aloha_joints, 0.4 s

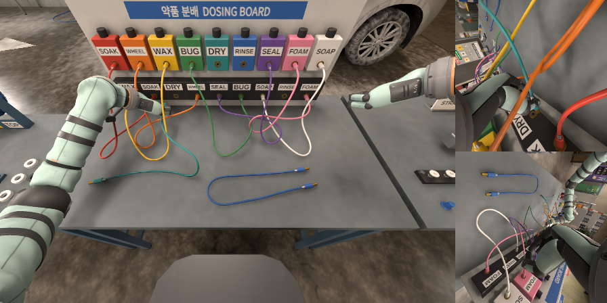R joints 80 108 -65 120 138 -44 -92, 494 -309 1076, 80 -1 -60, -19 94 -27, 0, tips 15 31 90, 15 47 91, 6 37 62. L joints 46 40 -10 86 93 -82 -83, 646 240 921, 80 0 -60, 20 94 27, 5, tips 16 -38 102, 14 -56 94, 3 -55 108. Torso joints 214. Base. Head 0 45. Camera 156 0 1327, 58 0 -81, 0 -100 0
[0.802, 0.703, -0.178, 1.496, 1.619, -1.432, -1.445, 0.06, 0.016, -0.038, 0.102, 0.014, -0.056, 0.094, 0.003, -0.055, 0.108, 1.390, 1.886, -1.138, 2.089, 2.400, -0.767, -1.611, 0.00, 0.015, 0.031, 0.090, 0.015, 0.047, 0.091, 0.006, 0.037, 0.062, 0.214, 0.000, 0.000, 0.000, 0.000, 0.785]

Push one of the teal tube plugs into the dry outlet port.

[0.874, 0.633, -0.227, 1.407, 1.546, -1.392, -1.455, 0.00, 0.017, -0.065, 0.085, 0.016, -0.044, 0.090, 0.004, -0.041, 0.103, 1.390, 1.887, -1.138, 2.091, 2.399, -0.767, -1.610, 0.00, 0.014, 0.031, 0.090, 0.015, 0.048, 0.091, 0.006, 0.037, 0.062, 0.215, 0.000, 0.000, 0.000, 0.000, 0.785]
